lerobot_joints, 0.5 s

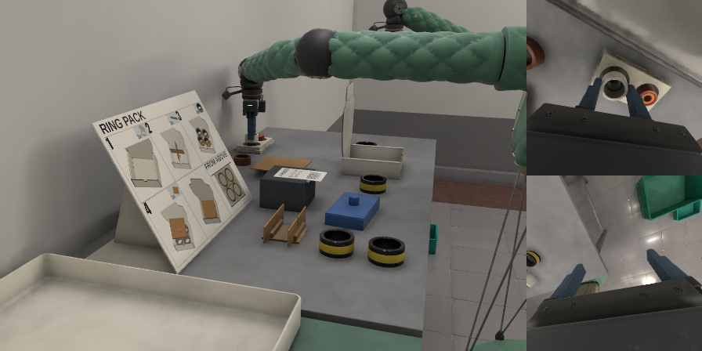R joints 46 75 -27 113 -92 113 -148, 626 -553 248, 0 0 -100, 0 -100 0, 110. L joints 91 12 -103 63 97 -79 70, 963 -32 55, 0 0 -100, 34 -94 0, 45. Torso joints 604. Base. Camera 200 1559 457, 39 -87 -29, -91 -41 1
{"right_j1.pos": 46.4, "right_j2.pos": 75.2, "right_j3.pos": -26.6, "right_j4.pos": 113.4, "right_j5.pos": -91.8, "right_j6.pos": 112.7, "right_j7.pos": -148.1, "right_grip.pos": 100, "left_j1.pos": 91.4, "left_j2.pos": 12.4, "left_j3.pos": -102.8, "left_j4.pos": 62.9, "left_j5.pos": 96.8, "left_j6.pos": -79.0, "left_j7.pos": 69.5, "left_grip.pos": 41, "t1.pos": 604.3, "forward.pos": 0.0, "left.pos": 0.0, "turn_left.pos": 0.0}

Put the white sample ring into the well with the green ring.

{"right_j1.pos": 46.4, "right_j2.pos": 75.2, "right_j3.pos": -26.6, "right_j4.pos": 113.4, "right_j5.pos": -91.8, "right_j6.pos": 112.7, "right_j7.pos": -148.1, "right_grip.pos": 100, "left_j1.pos": 90.9, "left_j2.pos": 12.2, "left_j3.pos": -103.2, "left_j4.pos": 62.6, "left_j5.pos": 96.7, "left_j6.pos": -78.2, "left_j7.pos": 69.4, "left_grip.pos": 33, "t1.pos": 604.2, "forward.pos": -0.1, "left.pos": 0.1, "turn_left.pos": 0.0}
